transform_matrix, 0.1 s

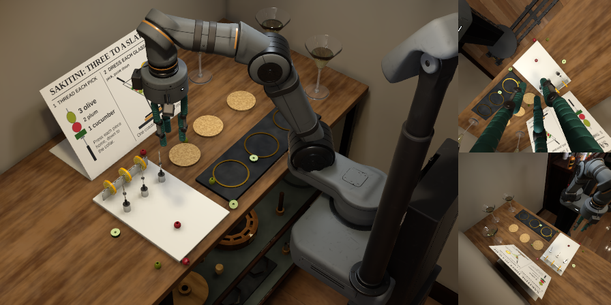R 480 213 333, -1 -2 -100, 0 100 -2, 38. Camera -268 945 1369, 42 -54 -73, -78 -62 1
matrix: -1.000 0.005 -0.013 0.480 0.005 1.000 -0.017 0.213 0.013 -0.017 -1.000 0.333; gripper: 0.038

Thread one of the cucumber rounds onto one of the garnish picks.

matrix: -1.000 0.004 -0.003 0.498 0.004 1.000 -0.007 0.246 0.003 -0.007 -1.000 0.292
